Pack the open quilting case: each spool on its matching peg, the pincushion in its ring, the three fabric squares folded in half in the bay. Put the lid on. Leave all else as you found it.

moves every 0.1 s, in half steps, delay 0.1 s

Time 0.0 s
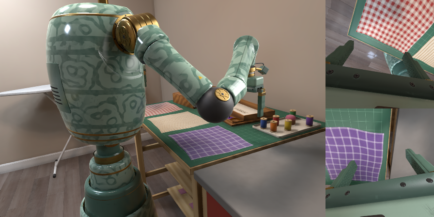C516 R569560442500600500558500419110e531536389 L461553601501600500559500419110e388506596

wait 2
R505498498499498497500
R514498497497494492500
R523498496496490488500
R534496496494486483500
R543492495491480479500
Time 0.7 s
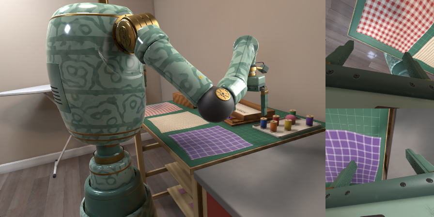C516 R574559441508600497563493423110e532536390 L461553601501600500559500419110e389506596

R553488495487476473500e512490502
R562482496484472468500e513488501
R570474497482468463500e512490502
R578466498479466460500e513490505
R585456503476462456500e513490505 L498498499
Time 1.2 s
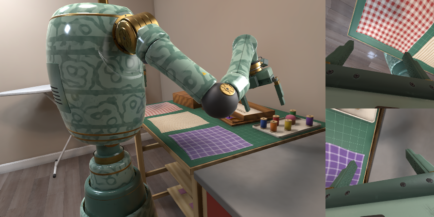C516 R591554441538592489575462445110e535533390 L461553601501600500559500419110e389506596

R589446509471458454500e515488506
R590432516466454450500e515486506
R587418523463452447500e516484504
R584406533458450443500e516484504
R577394545453448439500e516484504
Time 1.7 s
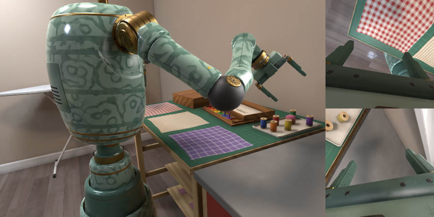C516 R614536445578561488561421494110e540529392 L461553601501600500559500419110e388506596

R566384558447448437500e516482504
R550376569444448435500e516480502
R533372580439448431500e516478502
R514374591436450428500e514478501
R491380600432450426500e515476499
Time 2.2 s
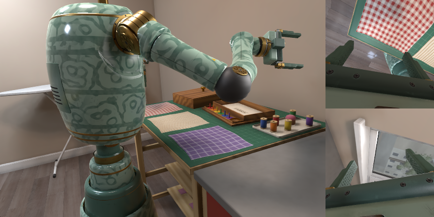C516 R626504464599506513498417555110e545523394 L461553601501600501559500419110e388506596

R471392609428452425500e515474499
R451408614427454422500
R433426616428456420500
R420448613426456420500
R412472605427458418500
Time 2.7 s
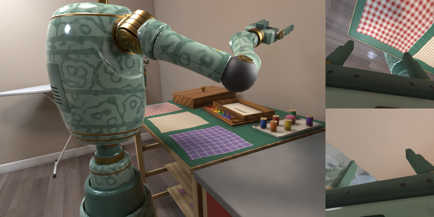C516 R613482493574468560435490575110e549516394 L461553601501600500559500419110e388506596

R408496593429458419500
R408520582431460419500
R414540567432462422500
R422560551431462424500
R433574534434462427500
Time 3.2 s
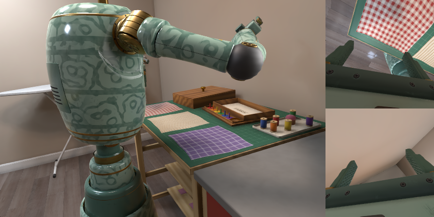C516 R591488513526483595441575530110e552509394 L461553601501600500559500419110e388506596

R446586518434462432500
R461594502435464436500e510476506
R475596488437466441500
R489596474437470446500
R501594464437472452500
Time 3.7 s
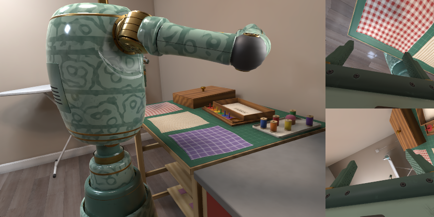C516 R582512513500533594493594467110e554504396 L461553601501600500559500419110e388506596

R517588457438478456500
R527578453439482459500
R536566447441486464500e511490521
R543554444444492467500e510492523
R550540444448496469500e509490521
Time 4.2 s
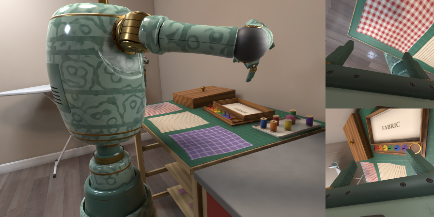C516 R590532501507577564529560425110e557500401 L461553601501600500559500419110e388506596

R552526445451500470500e509486521
R549516446455502472500e508488518
R547506452461504474500
R543500457466504476500
R539494461471504480500
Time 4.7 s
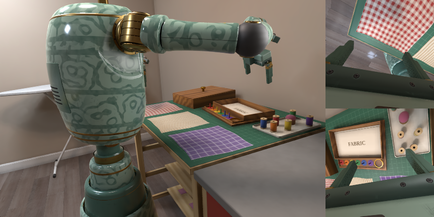C516 R602537488528591531538519410110e559497405 L461553601501600500559500419110e388506596

R532492467477504482500
R527490476482504486500
R518492481487504490500
R511494487492502493500
R505496493495502496500
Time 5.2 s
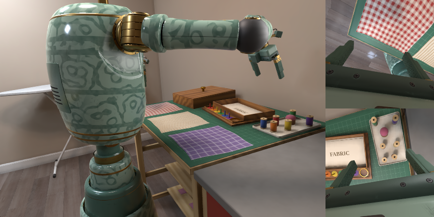C516 R609535482539591516536501407110e560495407 L461553601501600500559500419110e388506596

hold
R500500500500500500500
hold
hold
R498500499e499510502
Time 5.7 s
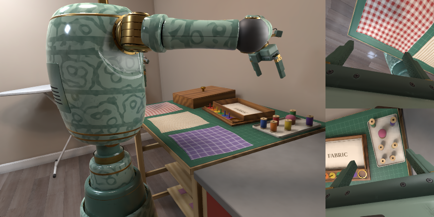C516 R609535481540591515536500407110e560495407 L461553601501600500559500419110e388506596

R498506499e501516503 L500498500e501502503
R500514500e502522501 Le500506504
R500522500e504528501 Le500510504
R500528500e504534501 L500496500e502512507
R500532500e506540500 Le501516509
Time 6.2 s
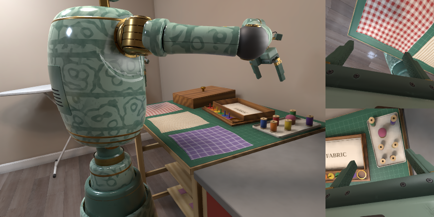C516 R609540481539591515536500407110e560501408 L461553601501600501559500419110e389508597

R500536500e508544501 Le503518510
R500538500e509546499 Le503520510
R500540500e509546499 Le505520510
R498540499e509546499 Le505522510
R498538499e509546499 Le505522508
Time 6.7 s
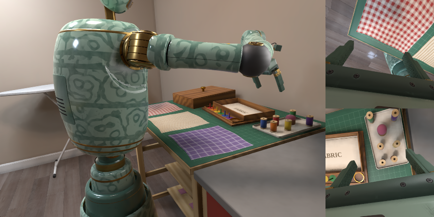C516 R609550481540591515536500407110e562513407 L461553601501600501559500419110e389513600

R498536499e507544498 Le505522508
R500534500e506540500 L500500500e505520508
R500528500e506534500 Le506518507
R499524497e505526498 Le506516507
R499516497e504520500
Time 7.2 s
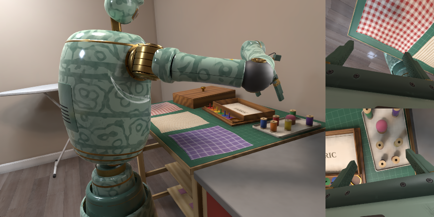C516 R609559481540591515536500407110e564523407 L461553601501600501559500419110e391518602

R498508499e503514499 L498502499
hold
L500500500
hold
hold
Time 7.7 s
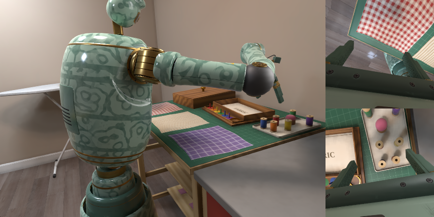C516 R609560481540591515536500407110e564525407 L461553601501600501559500419110e391519602

hold
R502508501500500500492
R506516502500500500477
R509526505
R510534506500500500480
R514542508
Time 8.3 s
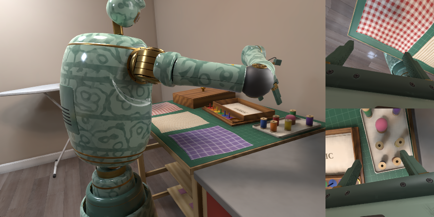C516 R610564482539591515536500407072e564527408 L461553601501600500559500419110e391519602

R516544508500500500488
R514540508
R510532506500500500495
R507522505
R503514503
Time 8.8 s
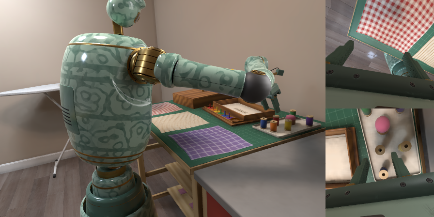C516 R614574484539591515536500407050e564531411 L461553601501600501559500419110e391519602

R502506501
R500502500
hold
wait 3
R499498497
hold
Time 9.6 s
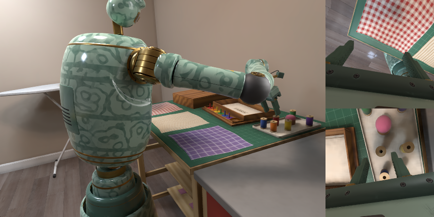C516 R615576484539591515536500407050e564532411 L461553601501600500559500419110e391519602

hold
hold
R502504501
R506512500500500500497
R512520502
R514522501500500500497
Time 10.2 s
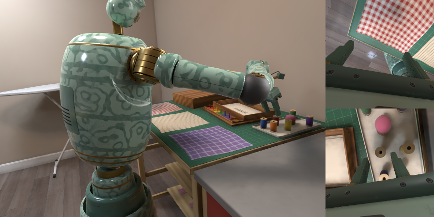C516 R616578485539591515536500407047e564533412 L461553601501600500559500419110e391519602

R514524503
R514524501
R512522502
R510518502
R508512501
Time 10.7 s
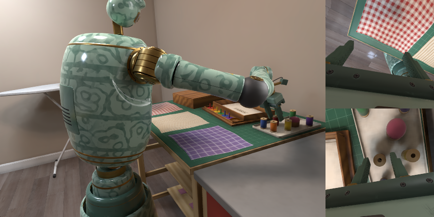C516 R620584485539591515536500407046e564535414 L461553601501600500559500419110e391519602

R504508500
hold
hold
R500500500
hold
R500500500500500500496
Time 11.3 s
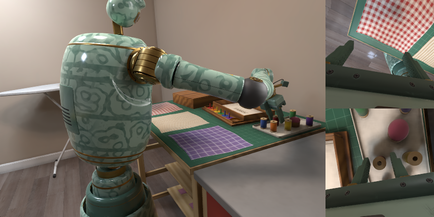C516 R621585485539591515536500407046e564536415 L461553601501600500559500419110e391519602

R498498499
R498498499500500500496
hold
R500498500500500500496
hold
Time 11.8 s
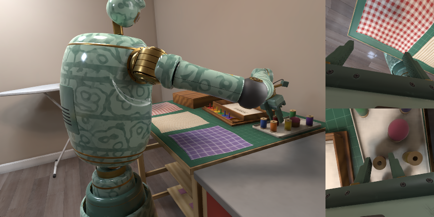C516 R621585485539591515536500407034e564536415 L461553601501600500559500419110e391519602

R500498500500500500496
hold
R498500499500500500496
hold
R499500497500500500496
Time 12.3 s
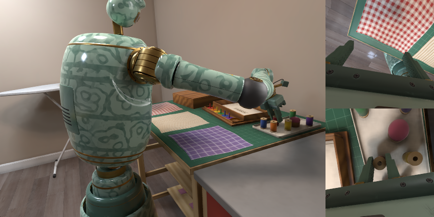C516 R620585486539591515536500407026e564536415 L461553601501600500559500419110e391519602

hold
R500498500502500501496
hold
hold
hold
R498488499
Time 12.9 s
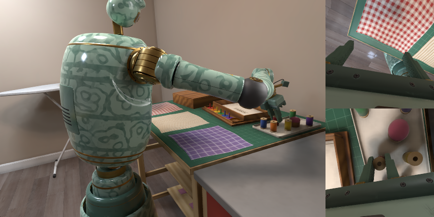C516 R621585486539591515536500407024e564536415 L461553601501600500559500419110e391519602

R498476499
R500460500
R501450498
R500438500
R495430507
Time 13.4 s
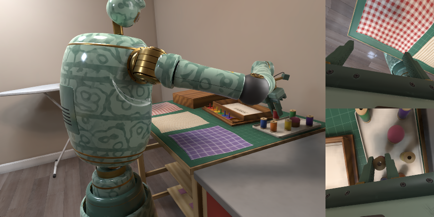C516 R621575485539591515536500407024e565532414 L461553601501600500559500419110e391519602

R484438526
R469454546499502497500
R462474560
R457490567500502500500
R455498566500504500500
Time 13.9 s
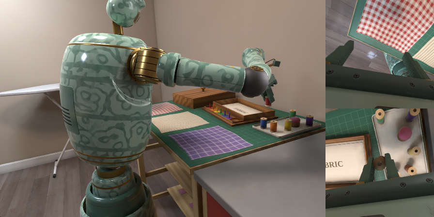C516 R613565497540591514535500406024e567529423 L461553601501600500559500419110e391519602

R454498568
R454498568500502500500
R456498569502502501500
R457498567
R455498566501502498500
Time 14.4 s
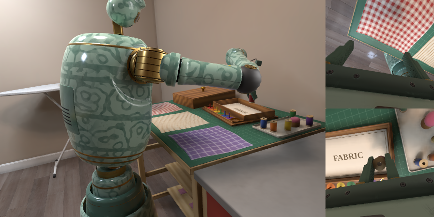C516 R601565515540591514532500405024e568529439 L461553601501600501559500419110e391519602

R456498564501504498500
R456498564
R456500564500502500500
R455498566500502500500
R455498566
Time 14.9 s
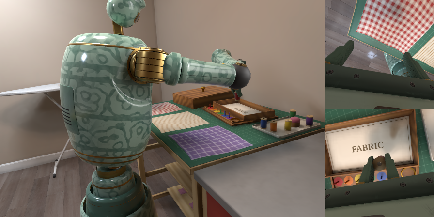C516 R590565533540591512529500404024e564528456 L461553601501600501559500419110e391519602

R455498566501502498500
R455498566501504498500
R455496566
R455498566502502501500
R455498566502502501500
